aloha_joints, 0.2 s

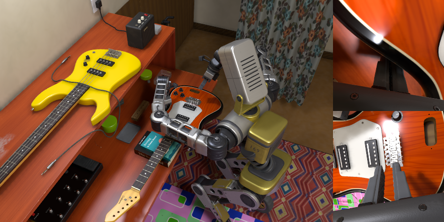R joints 87 55 -65 128 -86 84 -123, 381 -123 165, 26 37 -89, 33 -90 -27, 14. L joints 86 10 -90 65 -93 87 -59, 528 28 12, 0 0 -100, -92 40 0, 2. Torso joints 222. Base. Camera -360 962 1368, 47 -50 -73, -75 -66 -3
[1.502, 0.170, -1.578, 1.127, -1.622, 1.522, -1.027, 0.02, 1.513, 0.956, -1.127, 2.228, -1.503, 1.462, -2.154, 0.13, 0.222, 0.000, 0.000, 0.000]

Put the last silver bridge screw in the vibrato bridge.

[1.506, 0.172, -1.576, 1.130, -1.620, 1.525, -1.026, 0.00, 1.513, 0.956, -1.127, 2.228, -1.502, 1.462, -2.154, 0.13, 0.222, 0.000, 0.000, 0.000]
